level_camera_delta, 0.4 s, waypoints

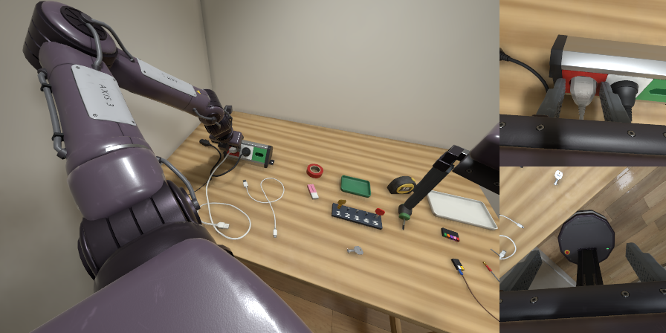R 259 223 111, 0 100 0, 59 0 -81, 110. L -70 519 628, 14 87 48, 95 1 -31, 44. Camera 584, 0 71 71, 100 0 0

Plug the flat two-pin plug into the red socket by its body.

R500500499500500500500 L500500497507500497505
